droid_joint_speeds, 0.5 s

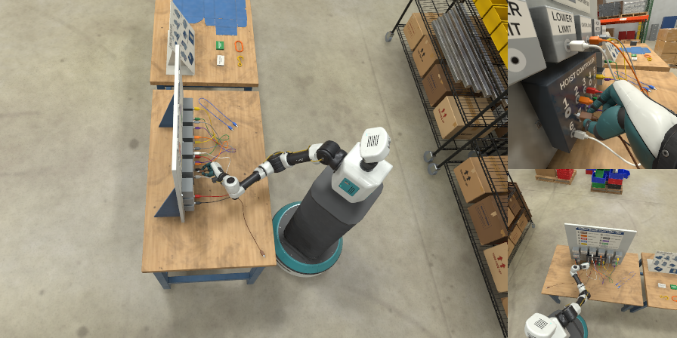R joints 13 38 76 -30 -90 136, 399 -674 157, 35 -63 -70, -69 -68 26, 3, tips 15 32 124, 16 57 126, 7 45 63, -10 43 56, -22 41 51. Torso joints 359. Base. Camera 1050 -48 1968, -42 -21 -88, -63 76 12

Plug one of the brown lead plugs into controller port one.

[0.13, -0.02, -0.15, -0.01, 0.03, -0.06, 1.00, 0.000, 0.000, 0.000, 0.000, 0.000, 0.000, 0.000, 0.000, 0.000, 0.000, 0.000, 0.000, 0.000, 0.000, 0.000, 0.000, 0.000, 0.000, 0.000]
